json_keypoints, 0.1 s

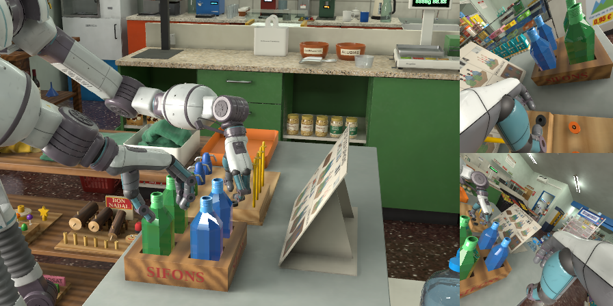R 480 -445 256, 30 10 -95, 89 32 32, 49, tips 22 23 153, 30 93 154, 6 93 154. L 658 39 74, -3 10 -99, -30 95 11, 21, tips 24 -29 133, 25 -88 135, 9 -54 93. Camera 538 -1571 743, 6 95 -32, 100 -6 1
{"right": {"points": [444.1, -458.0, 369.5, 449.4, -456.5, 244.7, 511.3, -434.4, 266.9], "thumb": [21.5, 23.2, 153.0], "index": [29.7, 93.3, 154.4], "middle": [6.0, 92.8, 154.0]}, "left": {"points": [661.8, 27.0, 193.7, 651.6, 58.9, 76.6, 664.1, 19.7, 72.2], "thumb": [24.0, -29.2, 133.3], "index": [25.1, -87.6, 135.3], "middle": [8.8, -54.3, 93.1]}}

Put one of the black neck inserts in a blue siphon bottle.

{"right": {"points": [444.3, -458.2, 369.4, 449.3, -456.7, 244.5, 511.6, -434.6, 266.7], "thumb": [21.6, 23.1, 152.9], "index": [29.7, 93.4, 154.1], "middle": [6.0, 92.6, 154.2]}, "left": {"points": [661.7, 26.9, 190.1, 651.6, 58.8, 73.0, 664.1, 19.8, 68.6], "thumb": [23.9, -29.2, 132.8], "index": [25.2, -87.6, 135.3], "middle": [9.2, -54.4, 92.9]}}
